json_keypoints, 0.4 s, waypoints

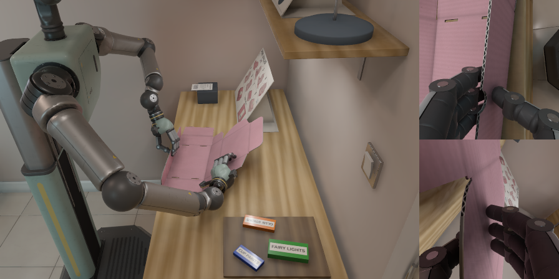R 593 -83 90, 37 92 -10, -51 29 81, 2, tips 0 -13 146, 23 6 147, 0 7 147, -23 7 147. L 367 64 52, 33 -43 -84, -89 15 -43, 0, tips 0 11 139, 23 -4 148, 0 -2 146, -23 1 145. Base. Camera 470 -1100 903, 4 82 -57, 100 -7 -4
{"right": {"points": [549.2, -193.7, 102.7, 598.8, -86.0, 81.4, 587.7, -79.6, 99.1], "thumb": [0.0, -12.8, 145.6], "index": [23.0, 5.8, 146.7], "middle": [0.0, 6.7, 146.9], "ring": [-23.0, 7.2, 147.1]}, "left": {"points": [327.4, 116.0, 152.3, 358.0, 65.5, 47.3, 375.8, 62.4, 55.9], "thumb": [0.0, 11.0, 139.1], "index": [23.0, -4.5, 148.2], "middle": [0.0, -1.9, 146.0], "ring": [-23.0, 1.2, 144.8]}, "base": [0.0, 0.0, 0.000]}

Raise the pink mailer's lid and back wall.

{"right": {"points": [518.6, -190.3, 144.4, 551.3, -76.6, 121.7, 534.3, -71.5, 131.8], "thumb": [0.0, 3.2, 138.5], "index": [23.0, 1.5, 143.5], "middle": [0.0, -2.6, 143.7], "ring": [-23.0, 2.7, 144.2]}, "left": {"points": [327.4, 116.4, 145.3, 357.4, 66.5, 39.9, 375.3, 63.3, 48.4], "thumb": [0.0, -4.9, 132.0], "index": [23.0, 15.3, 137.5], "middle": [0.0, 12.7, 138.4], "ring": [-23.0, 13.5, 137.8]}, "base": [-0.1, 0.0, 0.000]}
